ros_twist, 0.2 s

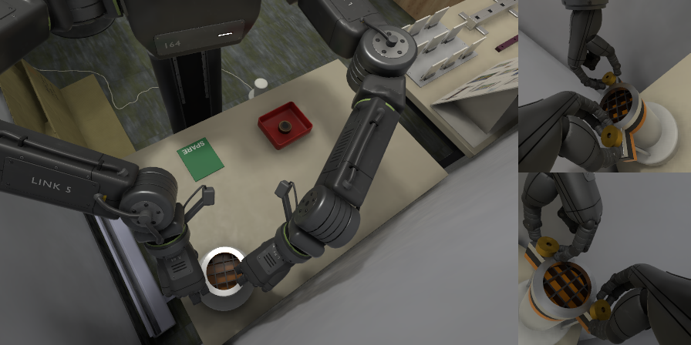R 574 -162 166, -1 0 -100, 100 2 -1, 25, tips 12 21 104, 20 59 105, 4 58 105, -8 34 48, -18 34 44. L 598 -53 167, 0 1 -100, -24 97 1, 23, tips 12 -21 104, 21 -58 105, 4 -55 105, -8 -34 48, -19 -34 44. Base. Camera 640 -125 722, -35 24 -90, 38 92 10

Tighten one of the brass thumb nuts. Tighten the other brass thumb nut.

right_twist: {linear: {x: -0.003, y: -0.007, z: 0.002}, angular: {x: -0.02, y: 0.02, z: 1.72}}
right_gripper: {position: 0.028}
right_thumb: {thumb_x: 0.000, thumb_y: 0.000, thumb_z: 0.000}
right_index: {index_x: 0.000, index_y: -0.008, index_z: -0.005}
right_middle: {middle_x: 0.000, middle_y: 0.000, middle_z: 0.000}
right_ring: {ring_x: 0.000, ring_y: 0.000, ring_z: 0.000}
right_little: {little_x: 0.000, little_y: 0.000, little_z: 0.000}
left_twist: {linear: {x: -0.004, y: 0.002, z: -0.002}, angular: {x: 0.00, y: -0.03, z: 1.73}}
left_gripper: {position: 0.029}
left_thumb: {thumb_x: 0.000, thumb_y: 0.006, thumb_z: 0.000}
left_index: {index_x: 0.000, index_y: -0.007, index_z: 0.000}
left_middle: {middle_x: -0.002, middle_y: -0.015, middle_z: 0.000}
left_ring: {ring_x: 0.000, ring_y: 0.000, ring_z: 0.000}
left_little: {little_x: 0.000, little_y: 0.000, little_z: 0.000}
cmd_vel: {linear: {x: 0.000, y: 0.000}, angular: {z: 0.00}}
